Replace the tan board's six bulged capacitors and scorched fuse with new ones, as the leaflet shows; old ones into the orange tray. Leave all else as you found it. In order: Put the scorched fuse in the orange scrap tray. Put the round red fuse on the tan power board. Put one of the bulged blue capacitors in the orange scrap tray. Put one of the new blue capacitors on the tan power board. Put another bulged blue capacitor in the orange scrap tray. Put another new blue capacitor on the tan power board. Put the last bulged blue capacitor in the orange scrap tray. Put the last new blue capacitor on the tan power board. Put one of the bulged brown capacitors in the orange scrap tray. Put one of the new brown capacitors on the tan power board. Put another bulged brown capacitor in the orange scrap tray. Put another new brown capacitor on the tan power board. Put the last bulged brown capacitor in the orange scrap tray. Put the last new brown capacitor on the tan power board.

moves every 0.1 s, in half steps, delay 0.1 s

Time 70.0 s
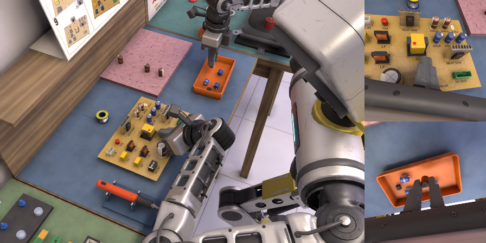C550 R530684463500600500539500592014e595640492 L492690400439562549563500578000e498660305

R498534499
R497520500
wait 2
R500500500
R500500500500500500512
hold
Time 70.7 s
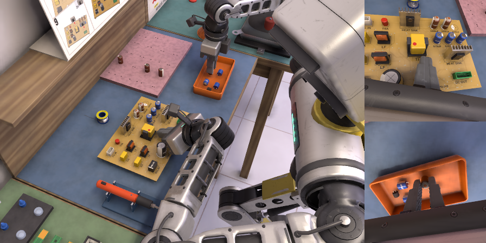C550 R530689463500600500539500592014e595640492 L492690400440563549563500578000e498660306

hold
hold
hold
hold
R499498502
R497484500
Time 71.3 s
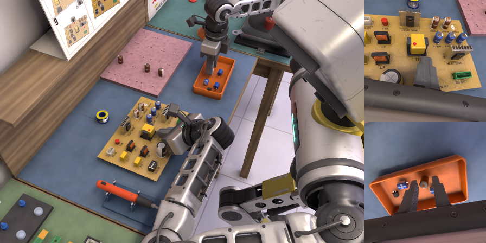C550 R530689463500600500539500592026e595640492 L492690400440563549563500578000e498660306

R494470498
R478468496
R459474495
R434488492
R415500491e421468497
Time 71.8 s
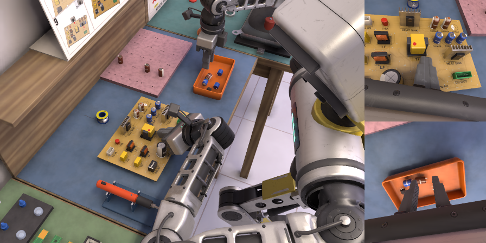C550 R523682462500600500539500592026e585637493 L492690400440563549563500578000e498660306

R405508491
R403506492
R407508490
R414506490
R434506492
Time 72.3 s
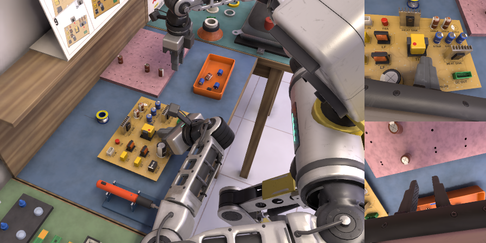C550 R498683460501600500539499592026e561630489 L492690400440563549563500578000e498660306

R456504496
R478502499
R493502500
hold
hold
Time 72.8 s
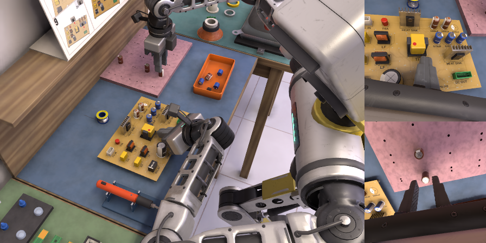C550 R490684459500600500539500592026e557630487 L492690400440563549563500578000e498660306

R499512502e504494501
R499522502e500500500
R499524502e502504501
R499520502e502504501
R499512502e502504501
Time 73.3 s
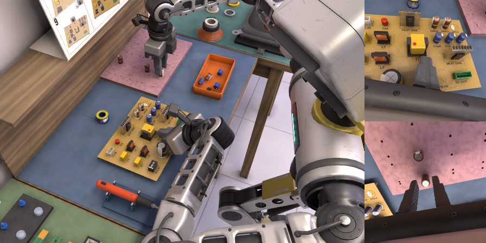C550 R490688459500600500539500592026e557630487 L492690400440563549563500578000e498660306

R500506500500500500474
hold
hold
R499500502
hold
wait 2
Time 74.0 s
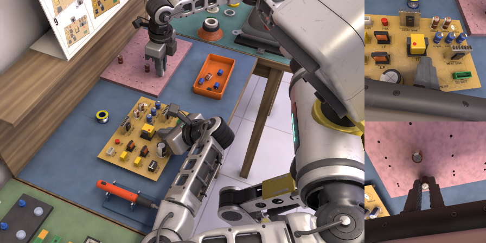C550 R490689459500600500539500592014e557631487 L492690400440563549563500578000e498660306

R500488500
R500472500
R498454499500502500500
R496448495498508499500
R493458483500526500500
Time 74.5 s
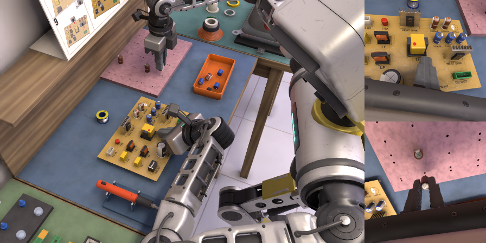C550 R490680459500600500542500591014e557628486 L492690400440563549563500578000e498660306

R491476471500542500500
R487490463500554500500
R485498460498562499500
R484502457498564499500e471484482
R485502455500564500500
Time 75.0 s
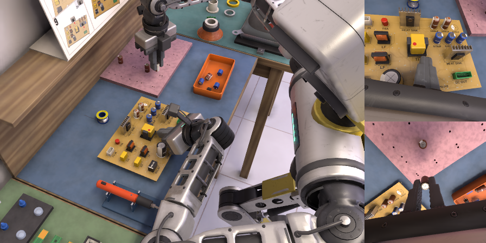C550 R487676447500600500584500554014e550625483 L492690400440563549563500578000e498660306

R484500457500566500500
R484502457500566500500
R484502457500566500500
R484502457499566502500
R484502457499566502500
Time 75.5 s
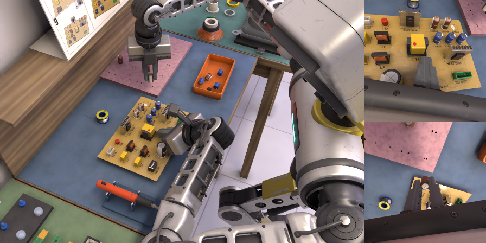C550 R483676437500600500600500501014e543622477 L492690400440563549563500578000e498660306

R486504458500562500500e473488476
R487514463500552500500e476490478
R490524473500540500500
R495534487498524499500
R498536496
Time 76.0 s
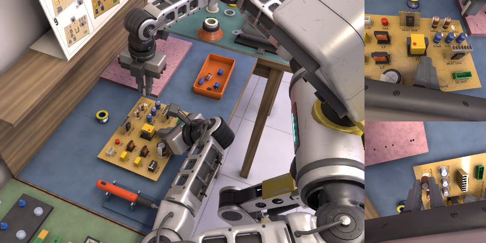C550 R480681428500600500591500459014e537622472 L492690400440563549563500578000e498660306

R500524500
hold
hold
hold
R499512502500504500500
R499522502
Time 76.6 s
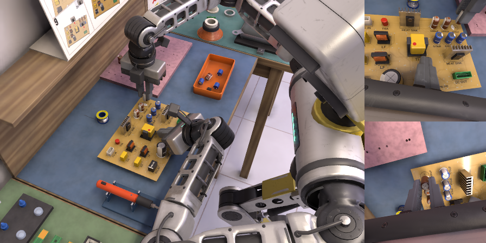C550 R480684428500600500591500459014e537623473 L492690400440563549563500578000e498660306

R499522502500502500500
R498514499
R500508500
hold
R499502502
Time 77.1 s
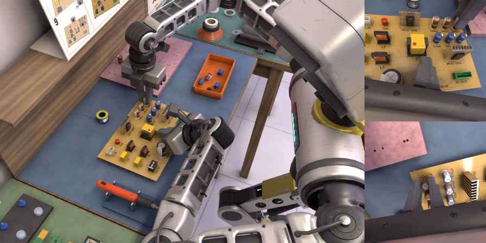C550 R480688428500600500590500457014e536625473 L492690400440563549563500578000e498660306

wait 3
R500508500
R500516500
R500522500
R500526500
hold
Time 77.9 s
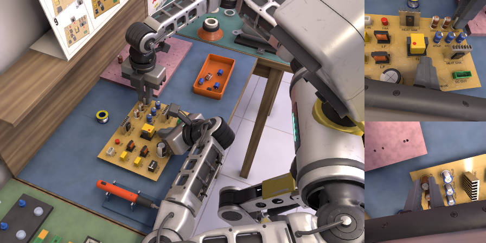C550 R480688428499600500590501457014e536625473 L492690399440563549563500578000e498660306

R499526502
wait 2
R500518503
R500512503
R499504502
R499500502
R500498500
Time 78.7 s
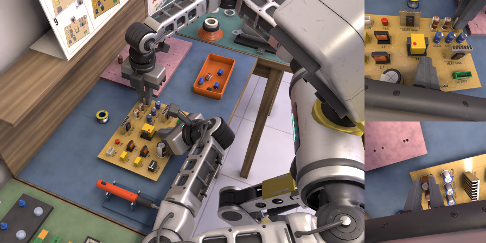C550 R480688428500600500590500457014e536625473 L492690400440563549563500578000e498660306

hold
hold
R499498502500502500512 L501518498
R498498499500500500500 L502522497
R494500488500496500500 L502524497
R489502475501494498500
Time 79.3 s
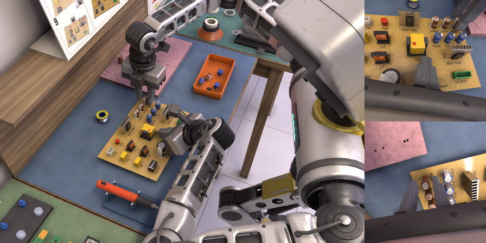C550 R480688427499600500591501458026e536625472 L492690400439562550563500578000e498660305

R485502472
R488502476
R493502485
R496502495
hold
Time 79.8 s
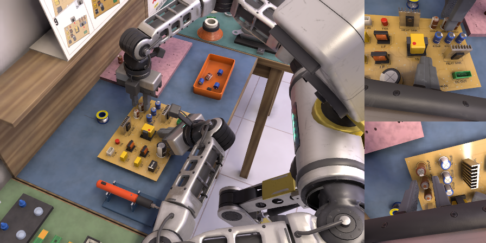C550 R478688422500600501591500459026e532625468 L492690400439562550563500578000e498660305

hold
hold
hold
R498502503
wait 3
R499500502498500499474
hold
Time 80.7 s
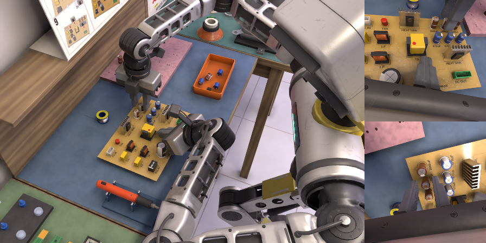C550 R477688422500600500591500459024e532625468 L492690400439562550563500578000e499660305

R497502500500500500500
hold
R497496500
R497486500
R499470502
R500458500e505474496
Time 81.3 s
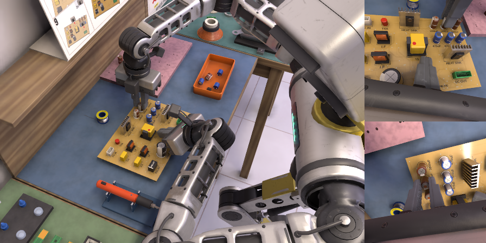C550 R477685422500600500591500459014e532624468 L492690400439562550563500578000e498660305

R508458503500506500500
R522464514500518500500
R542476528498534499500
R561492539498548499500
R573502545501558498500
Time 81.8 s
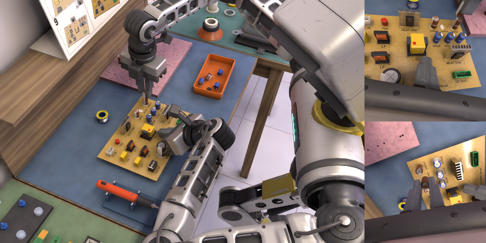C550 R486677428499600500579500439014e541619475 L492690400439562550563500578000e498660305

R578506549501564498500
R578506549500564500500
R580506550498564499500
R580504550500564497500
R580504550500564497500
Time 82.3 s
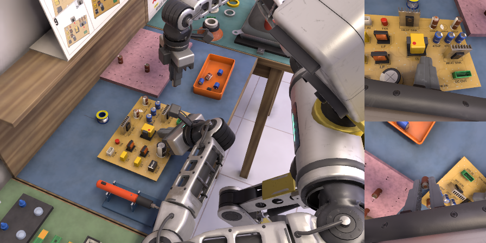C550 R506678440499600500536500407014e563624488 L492690400439562550563500578000e498660305

R580504550501564498500
R580506550501564498500
R575504546501560498500
R569504545500556497500
R553508536500544497500
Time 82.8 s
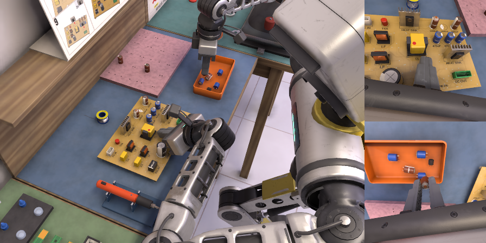C550 R527678452499600500478500402014e588637493 L492690400439562550563500578000e498660305

R532514521501526498500
R513514509501512498500
R504508505
hold
R497500500500500500500
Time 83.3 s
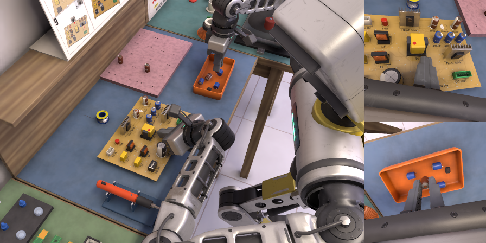C550 R534681457500600500461500408014e594641492 L492690400439562550563500578000e498660305

hold
hold
hold
R499518502 L500520497
R499536502 L498516499
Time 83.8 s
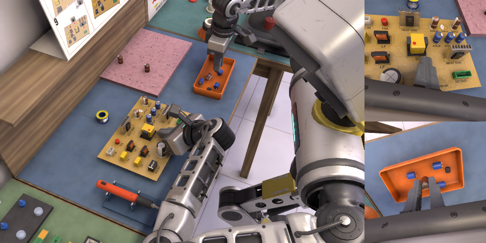C550 R534682457500600500461500408014e595641492 L492690400439562550563500578000e498660305

R500540503 L498514499
R500534503
R499520502
R500508500
hold
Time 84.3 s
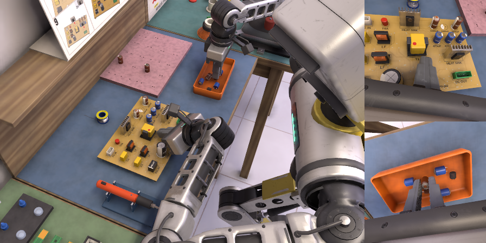C550 R534689457500600500461500408014e596642492 L492690400440563549563500578000e498660306

hold
hold
hold
R499500502500500500512
hold
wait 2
